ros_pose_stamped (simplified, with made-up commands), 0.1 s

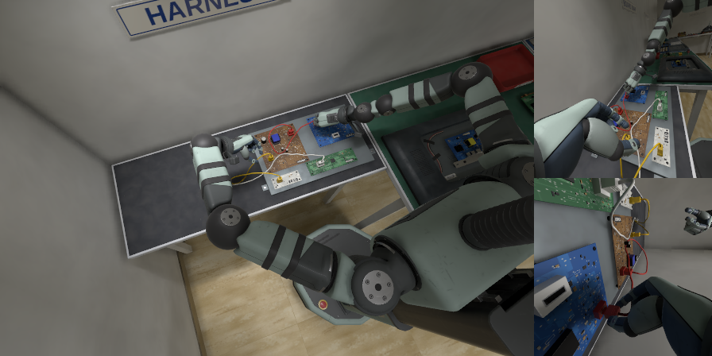R 589 -97 52, 61 -9 -79, 19 98 4, 8, tips 11 24 105, 13 51 106, 6 38 54, -8 36 48. L 514 218 189, -50 -34 -80, -56 83 -1, 12, tips 13 -22 104, 12 -57 105, 5 -37 62, -8 -34 55. Base. Camera 183 385 985, 30 -18 -94, -50 -87 1
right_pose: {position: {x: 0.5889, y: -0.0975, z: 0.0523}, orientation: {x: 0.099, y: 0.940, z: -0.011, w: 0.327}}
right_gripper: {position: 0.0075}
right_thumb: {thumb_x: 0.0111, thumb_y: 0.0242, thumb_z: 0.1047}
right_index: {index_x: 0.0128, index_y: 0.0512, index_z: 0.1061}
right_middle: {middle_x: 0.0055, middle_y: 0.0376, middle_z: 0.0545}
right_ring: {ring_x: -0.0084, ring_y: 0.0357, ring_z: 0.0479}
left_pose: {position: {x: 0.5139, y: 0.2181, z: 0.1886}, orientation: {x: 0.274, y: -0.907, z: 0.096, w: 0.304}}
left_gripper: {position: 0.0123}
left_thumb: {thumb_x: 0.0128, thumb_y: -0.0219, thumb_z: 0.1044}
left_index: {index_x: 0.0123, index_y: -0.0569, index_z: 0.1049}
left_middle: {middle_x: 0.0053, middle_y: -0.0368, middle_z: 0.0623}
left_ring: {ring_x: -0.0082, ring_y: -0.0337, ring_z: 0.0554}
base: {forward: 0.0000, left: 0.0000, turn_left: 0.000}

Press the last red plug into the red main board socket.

right_pose: {position: {x: 0.5893, y: -0.0979, z: 0.0509}, orientation: {x: 0.101, y: 0.953, z: -0.009, w: 0.284}}
right_gripper: {position: 0.0000}
right_thumb: {thumb_x: 0.0131, thumb_y: 0.0332, thumb_z: 0.1027}
right_index: {index_x: 0.0139, index_y: 0.0424, index_z: 0.1038}
right_middle: {middle_x: 0.0055, middle_y: 0.0370, middle_z: 0.0556}
right_ring: {ring_x: -0.0084, ring_y: 0.0352, ring_z: 0.0491}
left_pose: {position: {x: 0.5141, y: 0.2180, z: 0.1885}, orientation: {x: 0.274, y: -0.907, z: 0.097, w: 0.304}}
left_gripper: {position: 0.0122}
left_thumb: {thumb_x: 0.0129, thumb_y: -0.0219, thumb_z: 0.1050}
left_index: {index_x: 0.0119, index_y: -0.0571, index_z: 0.1048}
left_middle: {middle_x: 0.0044, middle_y: -0.0367, middle_z: 0.0624}
left_ring: {ring_x: -0.0082, ring_y: -0.0336, ring_z: 0.0547}
base: {forward: 0.0000, left: 0.0002, turn_left: 0.000}
